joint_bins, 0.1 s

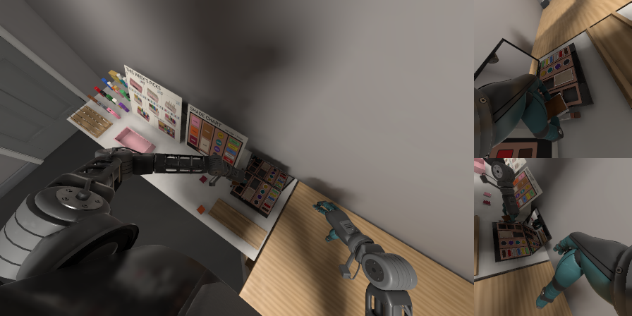R joints -16 43 -1 132 52 -68 -17, 379 -233 264, 0 1 -100, 70 71 1, 96, tips 15 -12 123, 21 106 124, 4 106 125, -13 107 122. L joints 14 46 -60 98 47 -34 -26, 370 152 37, 5 9 -99, -39 92 6, 23, tips 17 -21 106, 17 -73 108, 7 -44 63, -10 -43 56. Torso joints 718. Base. Head 35 69. Camera 206 32 896, 30 21 -93, 57 -82 0

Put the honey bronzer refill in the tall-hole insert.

128 128 128 128 128 128 128 255 128 128 128 128 128 128 128 128 128 128 128 128 139 116 122 115 140 123 108 21 128 128 128 128 128 128 128 128 128 128 128 128 128 128 128 128 128 128
